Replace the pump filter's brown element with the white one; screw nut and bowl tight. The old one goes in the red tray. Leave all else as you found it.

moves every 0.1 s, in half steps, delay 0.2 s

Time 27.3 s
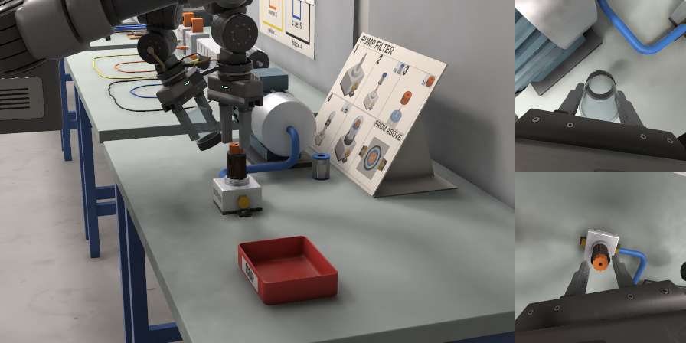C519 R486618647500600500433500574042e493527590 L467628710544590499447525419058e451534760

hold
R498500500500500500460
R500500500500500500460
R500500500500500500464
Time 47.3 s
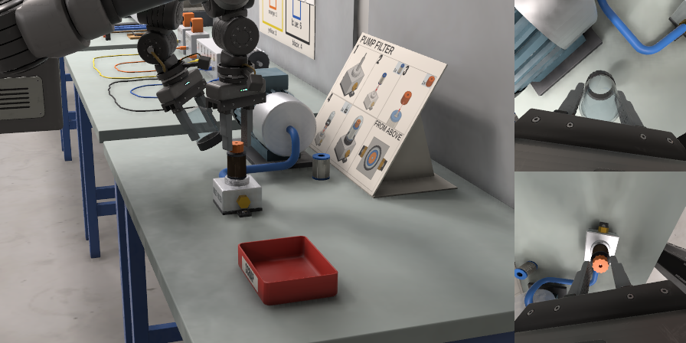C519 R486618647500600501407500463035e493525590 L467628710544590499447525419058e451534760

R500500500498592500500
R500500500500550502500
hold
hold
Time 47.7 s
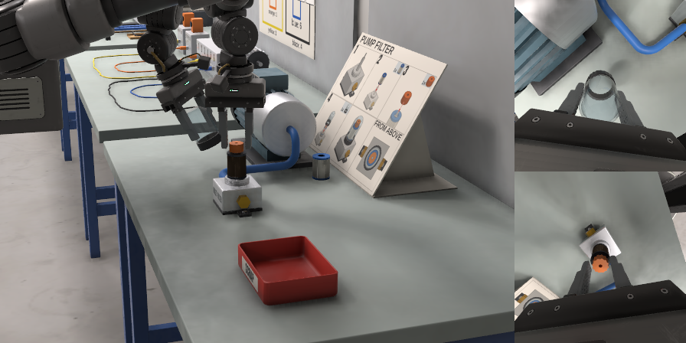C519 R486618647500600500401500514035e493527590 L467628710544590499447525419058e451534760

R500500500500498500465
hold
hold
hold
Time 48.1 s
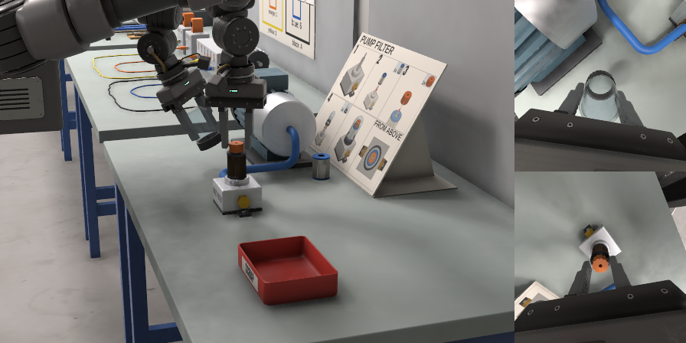C519 R486618647499600500401499514027e493527590 L467628710544590499447525419058e451534760

R500500500500476500500
R500500500500432498500
R500498500500396498500
R500498500500384500500e495480505
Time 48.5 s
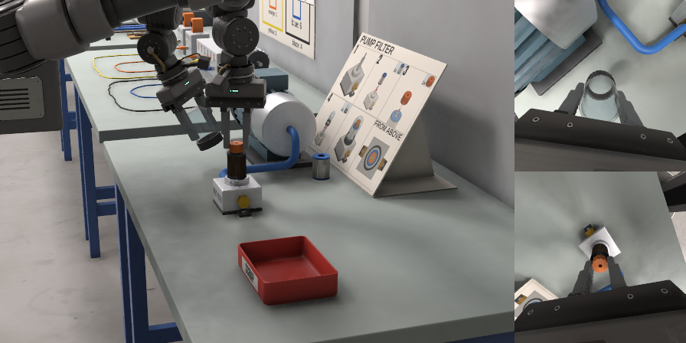C519 R486618647499600500401500485026e493527590 L467628710544590499447525419058e451534760

R500498500500382498500
R500498500500382498500
R500498500500382500500
R500498500500382500500e493480504
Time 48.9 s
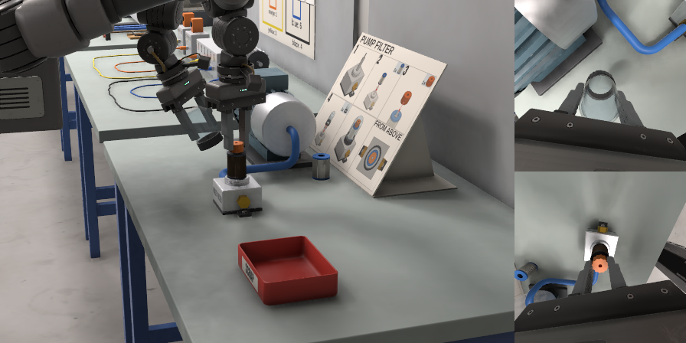C519 R486618647500600500437500422026e492524591 L467628710544590499447525419058e451534760

R500498500502382499500
R500496500502380499500
R500496500500382500500
R500496500500382500500e493480504
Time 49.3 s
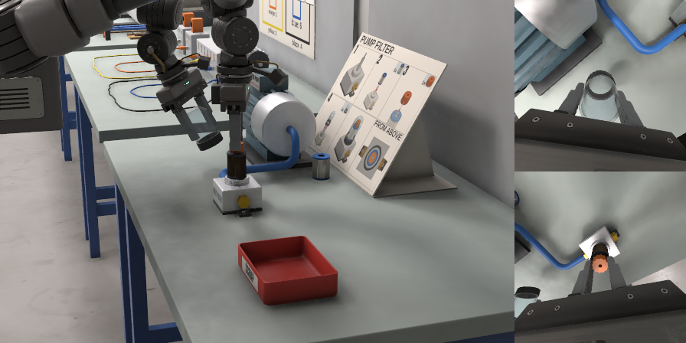C519 R486618647500600500515500401026e491521592 L467628710544590499447525419058e451534760

R500496500502382500500
R500496500502382500500
R500496500502382500500e491480504
R500496500502382500500
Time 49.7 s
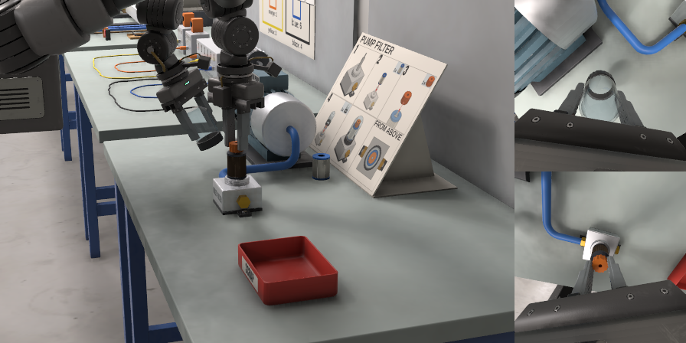C519 R486618647500600500588500453026e490518593 L467628710544590499447525419058e451534760

R500494500502382500500
R500494500500382500500
R500494500500382500500e490480506
R500494500500384500500
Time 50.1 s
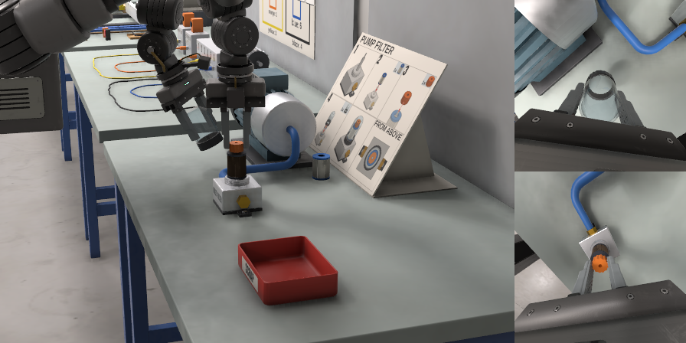C519 R486618647500600500594500535026e488514595 L467628710544590499447525419058e451534760

R500494500500384500500
R500494500500382500500e490480508
R500494500500382500500
R500492500500382500500
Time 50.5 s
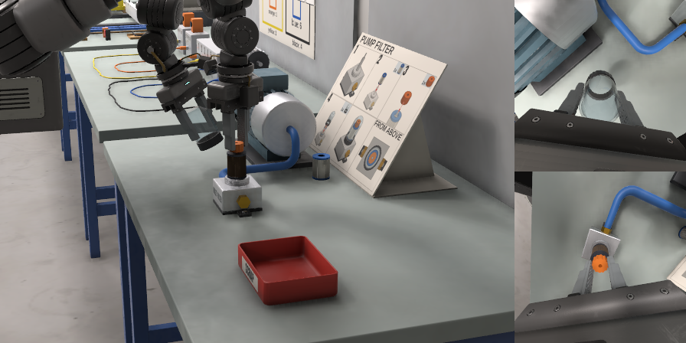C519 R486618647500600500547500588026e487511596 L467628710544590499447525419058e451534760

R500492500500408500500
R500492500500452500500
R500492500500486500500
hold
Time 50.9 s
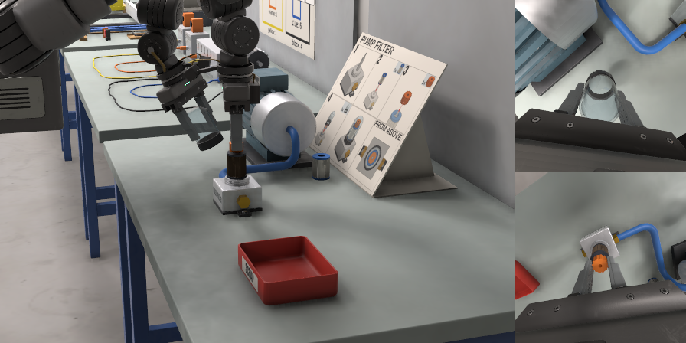C519 R486618647500600500486500599026e485509598 L467628710544590499447525419058e451534760

hold
R500492500500500500510
R500492500500500500509
hold
hold
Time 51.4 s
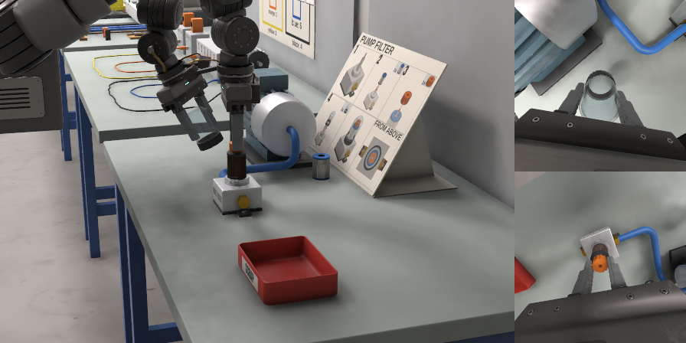C519 R487617647500600500485500599036e485509597 L467628710544590499447525419058e451534760

R498502500500524500500
R498502500500566500500e502506499
R498502500500598500500
R500502498500610500500
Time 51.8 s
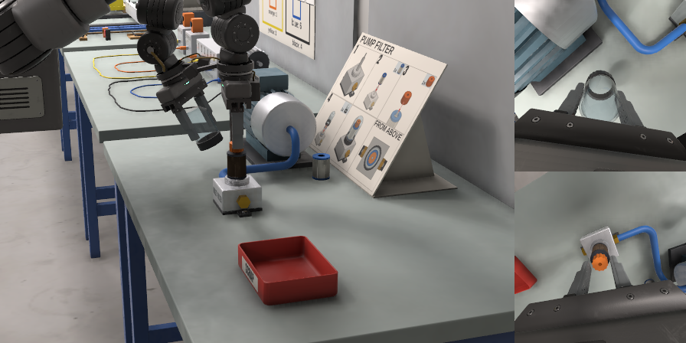C519 R486617647500600500497500600035e485509597 L467628710544590499447525419058e451534760

R500502498500612500500
R500500500500612500500e506510493
R500500500500612500500
R500500500500612500500
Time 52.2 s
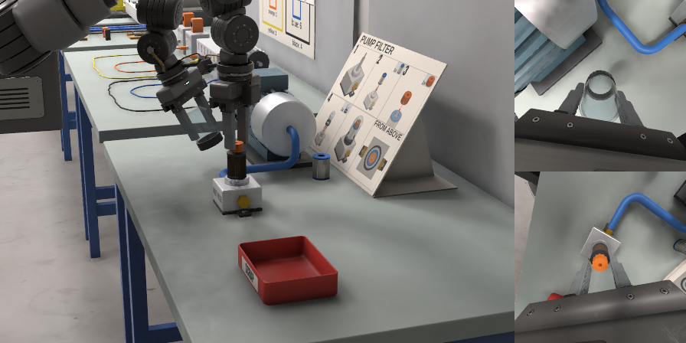C519 R486618647500600500567500574035e487512595 L467628710544590499447525419058e451534760

R498500500500612500500
R500500500500612500500e507514496
R500500500500612500500
R500500500500610500500
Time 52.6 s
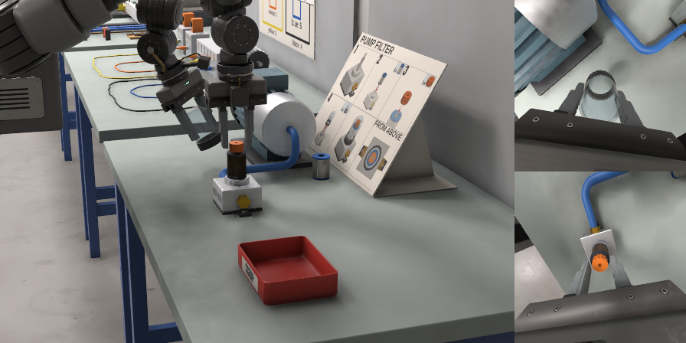C519 R486618647500600500600500504035e489515594 L467628710544590499447525419058e451534760

R500502500500612500500e505512495
R500500500500612500500
R500500500500612500500
R500500500500610500500
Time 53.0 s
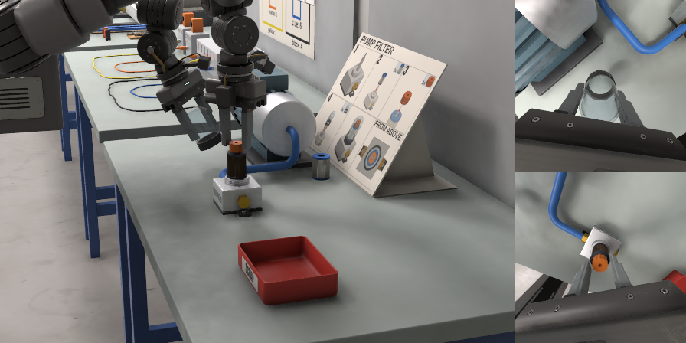C519 R486618647500600500574500432035e490518593 L467628710544590499447525419058e451534760

R500502500500610500500e505512497
R500500500500612500500
R498500500500612500500
R498500500500612500500
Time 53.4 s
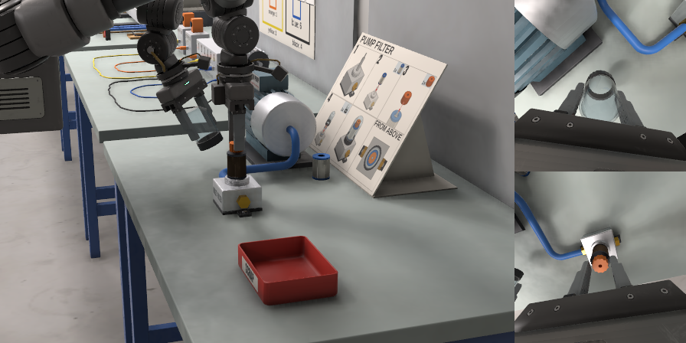C519 R487618647500600500504500400035e491521592 L467628710544590499447525419058e451534760

R498502500500612502500e504512499
R500500500500610500500
R500500500500612500500
R500500500500610500500
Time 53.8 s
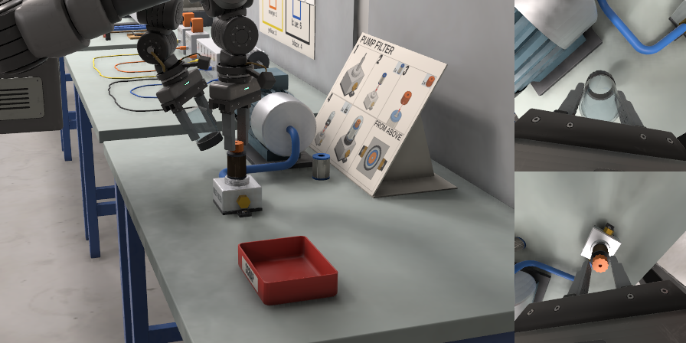C519 R486618647500600500425500434035e492524591 L467628710544590499447525419058e451534760

R500500500500588502500
R500500500500546500500
hold
hold
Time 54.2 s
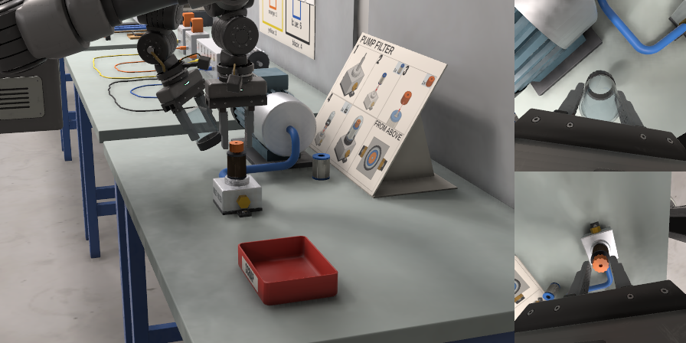C519 R487618647500600500401500486035e493527590 L467628710544590499447525419058e451534760

R498500500500498500465
hold
hold
hold
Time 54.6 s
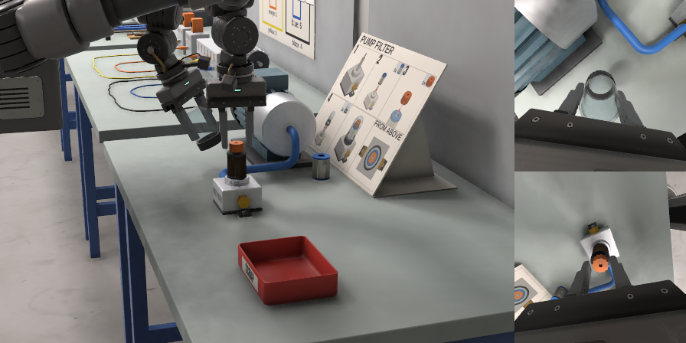C519 R486618647500600500401500488029e493527590 L467628710544590499447525419058e451534760

R500500500500476500500e497492503
R500500500500434500500
R500500500500402500500
R500498498500390500500e493482504
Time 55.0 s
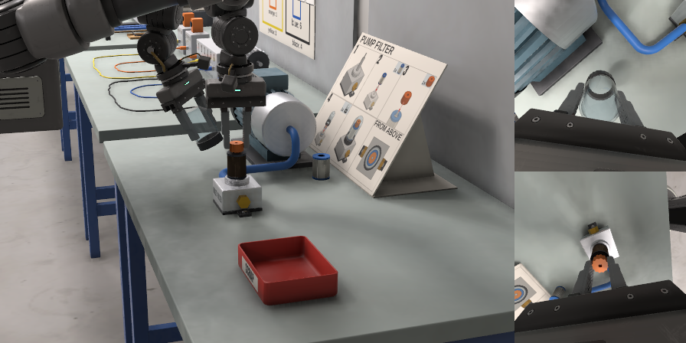C519 R486618647500600500403500476026e493525590 L467628710544590499447525419058e451534760

R500498498500388500500
R500498500500390500500
R500498500500390500500
R500498500500390500500e494482507
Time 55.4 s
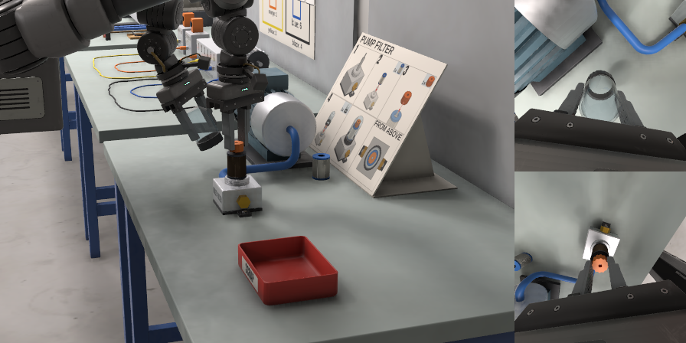C519 R486618647500600500447500415026e492523591 L466628710544590499447525419058e451534760

R502498500500388500500
R502498500500388498500
R502496500500388498500
R502496500500388500500e490478506
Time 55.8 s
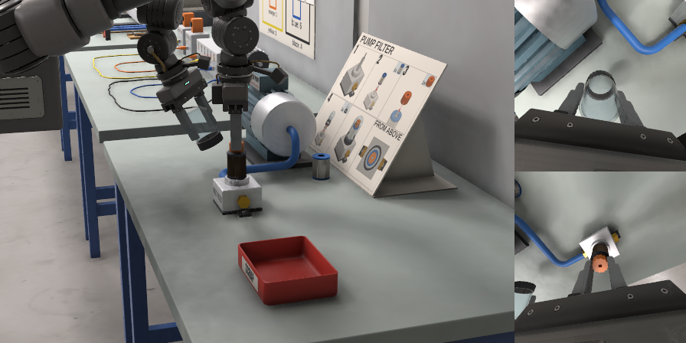C519 R486618647500600500532500405026e491520592 L466628710544590499447525419058e451534760

R500496500500388500500
R500496500500390498500
R500496500500390498500
R500496500500388500500
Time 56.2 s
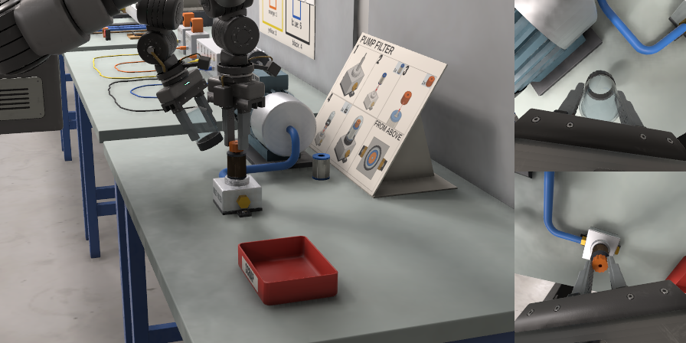C519 R486618647500600500585500447026e489517594 L467628710544590499447525419058e451534760

R500496500502388500500e490480506
R500496500502388500500
R500494500500390500500
R500494500500390500500
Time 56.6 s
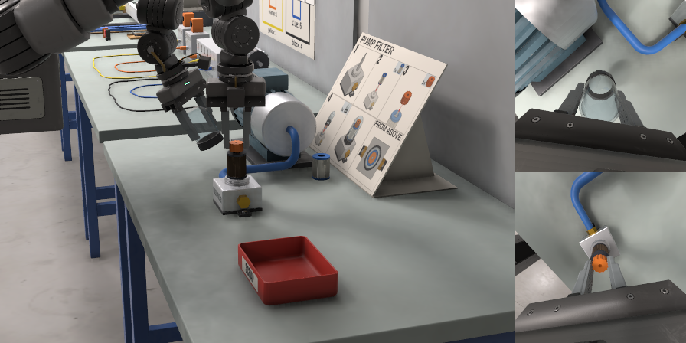C519 R486618647500600500597500523026e488514595 L467628710544590499447525419058e451534760

R500494500500388500500
R500494500500388500500e490480508
R500494500500388500500
R500494500500388500500
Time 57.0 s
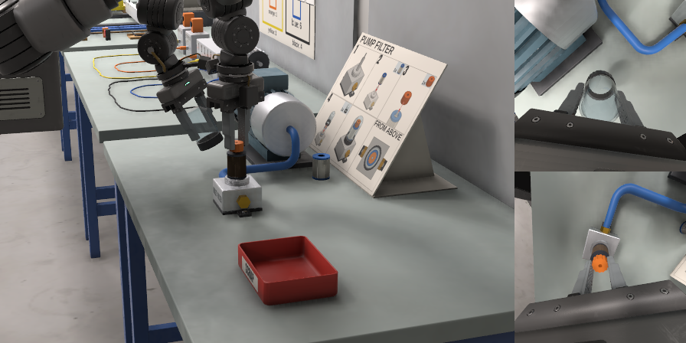C519 R486618647500600500553500585026e486511597 L467628710544590499447525419058e451534760

R500494500502412500500
R500496500500454500500
hold
R500500500500500500500
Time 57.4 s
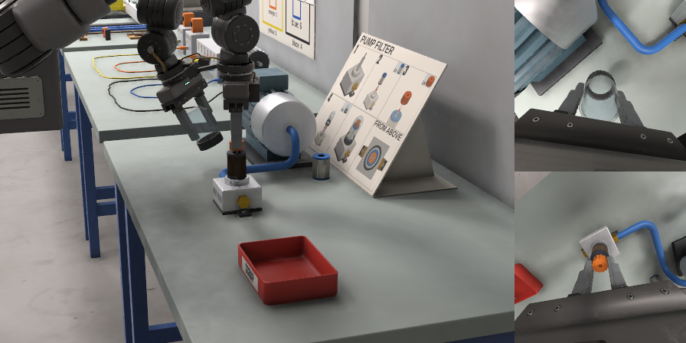C519 R487617647500600500487500599026e485509597 L467628710544590499447525419058e451534760

hold
hold
R498492500
R498482500
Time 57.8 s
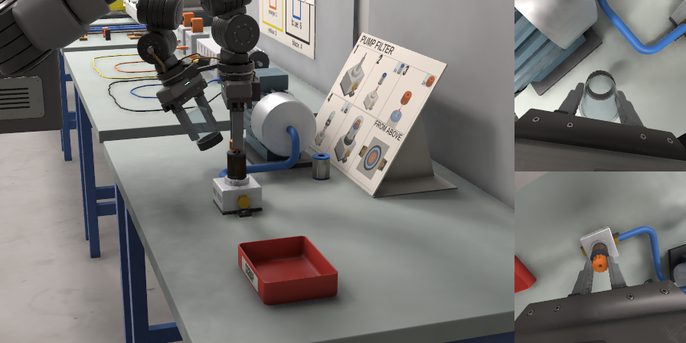C519 R487617647500600500486500599026e485509597 L467628710544590499447525419058e451534760

R500470498
R501464496500502500500e483470492
R502472492500504500500
R501486486500508500500
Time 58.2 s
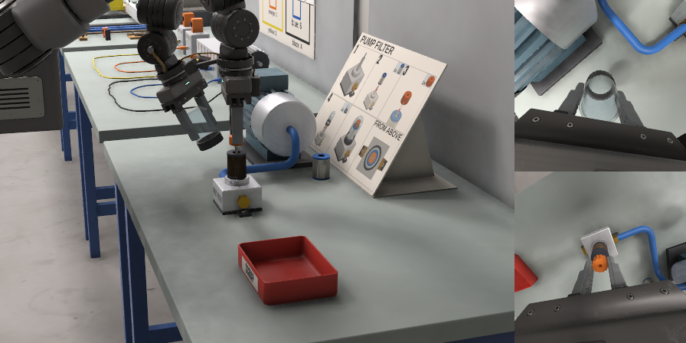C519 R487613647500600500486500599026e483505596 L467628710544590499447525419058e451534760

R507498461500522500500
R515506429500540500500
R519520400500560500500e518530399
R521534386500572502500e526560379
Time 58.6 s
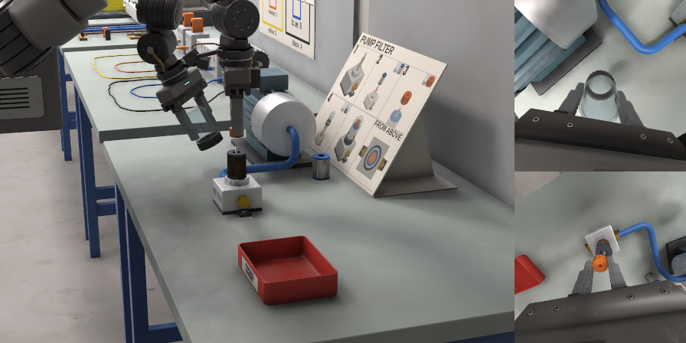C519 R488610641500600500497500600026e483504588 L466628710544590499447525419058e451534760

R518554399500576502500e529580394
R515574428498576500500
R507602461498578500500e532602469
R503618486498576500500e535616490
